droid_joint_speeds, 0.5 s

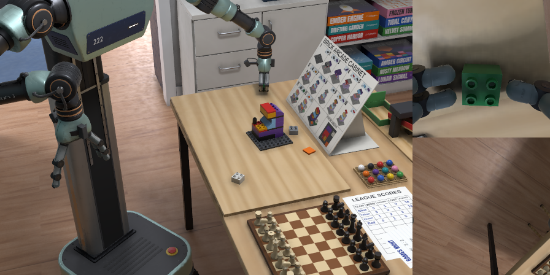R joints -3 72 133 74 -100 -49, 350 -358 326, 0 0 -100, 0 100 0, 126, tips 0 -75 146, 12 74 147, -12 74 147. L joints -23 59 42 88 -52 -110, 152 730 20, 0 0 -100, -56 83 0, 42, tips 0 30 130, 12 -29 131, -12 -29 131. Torso joints 767. Base. Camera 1311 -994 1107, -55 64 -54, 77 64 -3

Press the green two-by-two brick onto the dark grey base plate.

[0.00, -0.01, 0.00, 0.00, -0.01, 0.00, 0.00, 0.000, 0.000, 0.000, 0.000, 0.000, 0.000, 0.000, 0.000, 0.000, 0.01, 0.00, -0.01, -0.01, 0.00, -0.01, 0.75, 0.000, -0.010, 0.000, 0.000, 0.010, 0.000, 0.000, 0.010, 0.000, 0.000, 0.000, 0.000, 0.000]
